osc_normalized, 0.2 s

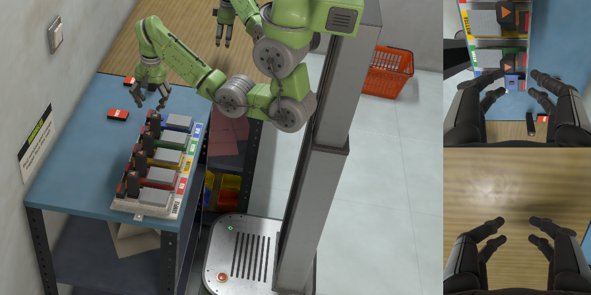R 286 -489 89, 0 0 -100, -1 100 0, 41, tips 19 -29 146, 18 28 147, -18 28 147, -18 -28 146. L 449 49 153, 0 1 -100, 100 -2 0, 43, tips 18 30 146, 18 -29 147, -18 -29 147, -18 29 146. Base. Camera 122 1393 1226, 5 -74 -67, -99 -14 9

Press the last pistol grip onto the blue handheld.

[0.001, -0.003, -0.002, 0.000, 0.000, 0.000, 0.35, 0.000, 0.000, 0.000, 0.000, 0.000, 0.000, 0.000, 0.000, 0.000, 0.000, 0.000, 0.000, 0.075, -0.363, -0.015, 0.006, -0.001, -0.017, 0.33, 0.000, 0.000, 0.000, 0.000, 0.000, 0.000, 0.000, 0.000, 0.000, 0.000, 0.000, 0.000, 0.000, 0.000, 0.000]
